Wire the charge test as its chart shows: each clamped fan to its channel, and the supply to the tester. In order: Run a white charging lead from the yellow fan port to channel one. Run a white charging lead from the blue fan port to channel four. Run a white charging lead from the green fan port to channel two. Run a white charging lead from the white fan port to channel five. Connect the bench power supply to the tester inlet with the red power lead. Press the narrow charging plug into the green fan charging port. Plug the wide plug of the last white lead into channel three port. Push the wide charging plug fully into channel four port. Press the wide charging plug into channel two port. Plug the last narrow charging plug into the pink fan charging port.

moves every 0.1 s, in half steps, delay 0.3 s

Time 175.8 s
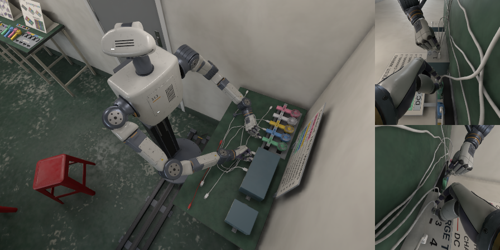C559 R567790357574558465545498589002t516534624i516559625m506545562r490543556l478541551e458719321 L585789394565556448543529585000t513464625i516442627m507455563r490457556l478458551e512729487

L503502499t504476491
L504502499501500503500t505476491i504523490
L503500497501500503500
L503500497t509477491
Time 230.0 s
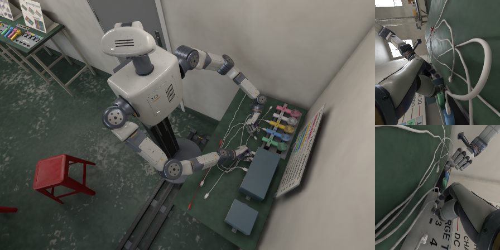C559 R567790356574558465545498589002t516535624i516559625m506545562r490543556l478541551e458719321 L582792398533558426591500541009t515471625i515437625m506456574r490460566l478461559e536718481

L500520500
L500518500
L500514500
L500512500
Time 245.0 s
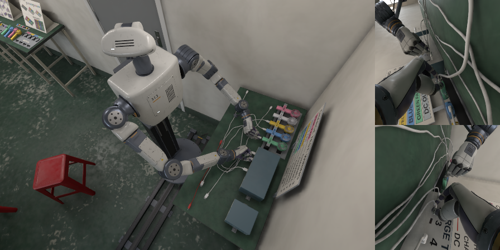C559 R567790356574558465545498589002t516535624i516559625m506545562r490543556l478541551e458719321 L585789393578544455550500587001t516465624i516441626m507455566r490458558l479459553e512729488

hold
hold
L503502499499502497500t501492498i501508498
L503502499499504496500m500499499r500500499l500500499
L503502499497504495500t501491497i502509497m500499498r499499498l500500498
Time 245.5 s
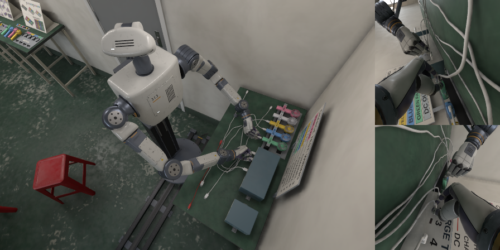C559 R567790356574558465545498589002t515535624i516559625m506545562r490543556l478541551e458719321 L585789392578544455550500587001t515465624i516441626m507456567r490458559l478459554e512729488

L504502499497504497500t501489497i502511496m500499498l500499498
L504502501497504497500t501488496i502513495m500499498r500499498
Lt501486495i502514495m500500498
L503502499499502497500t501484495i502515495l500500499
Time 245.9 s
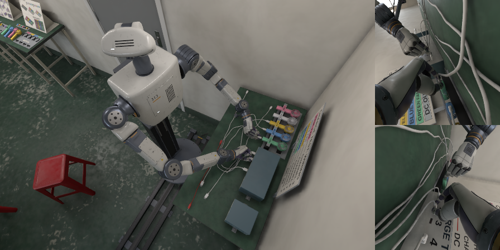C559 R567790356574558465545498589002t515535624i516559625m506545562r490543556l478541551e458719321 L586790392578542453552500586001t516464624i516441626m507455565r490458558l478459553e510731486

Lt501482494i503517494r500500499
hold
Lt501483494
hold
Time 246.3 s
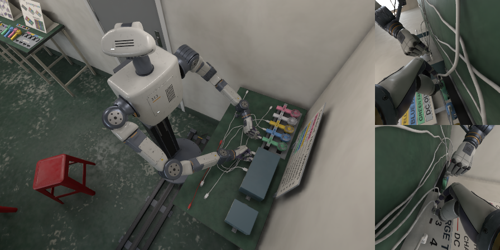C559 R567790356574558465545498589002t515535624i516559625m506545562r490543556l478541551e458719321 L586790392577540451553500585001t516464624i516441626m507455563r490457557l478458551e509732485

hold
L503500497t502473488i504527487
L505500497t505462479i507537477
Li507538477l501500500
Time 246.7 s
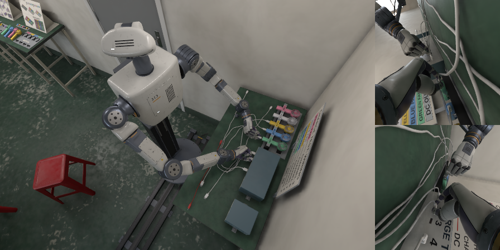C559 R567790356574558465545498589002t515535624i516559625m506545562r490543556l478541551e458719321 L586790393578540451553501585000t516464624i517441626m507455563r490457556l478458551e509732485

L506500495t505462478
L508500496
Lt505462479i508538477
L508498494
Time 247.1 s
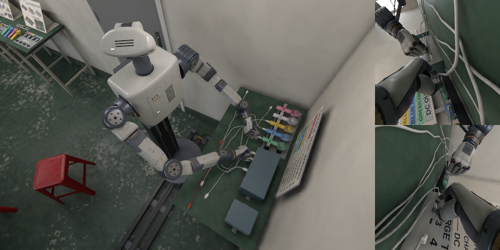C559 R567790357574558465545498589002t515535624i516559625m506545562r490543556l478541551e458719321 L586790392577540451553501585000t516463624i516442625m507455563r490457556l478458551e510732485

L508500494
hold
hold
L508498494
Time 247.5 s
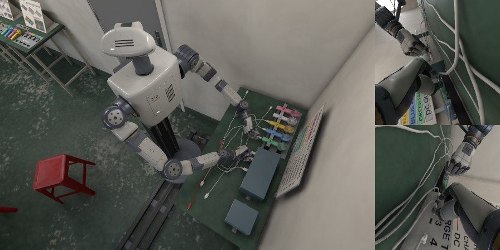C559 R567790357574558464545498589002t515535624i516559625m506545562r490543556l478541551e458719321 L586790392577540451553501585000t516462624i516442625m507455563r490457556l478458551e510732485

hold
hold
hold
L510500495
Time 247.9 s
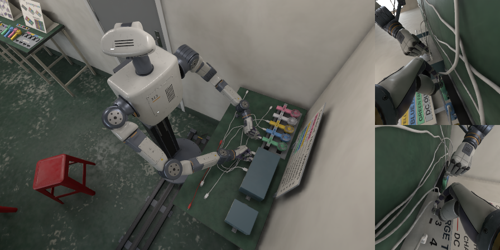C559 R567790357574558464545498589002t515535624i516559625m506545562r490543556l478541551e458719321 L586790392577540451553500585000t516462624i516442625m507455563r490457556l478458551e510732485

L511500493
L513500492
L513498492
L515498492
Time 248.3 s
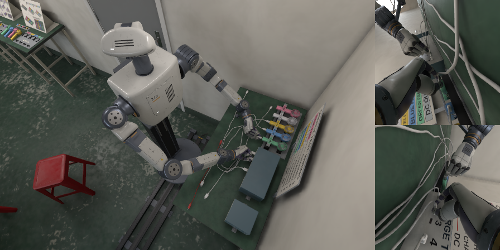C559 R567790357574558464545498589002t515535624i516559625m506545562r490543556l478541551e458719321 L586790392577540451553500585000t516462624i516442625m507455563r490457556l478458551e510732485

hold
L515498492
L516498490
hold
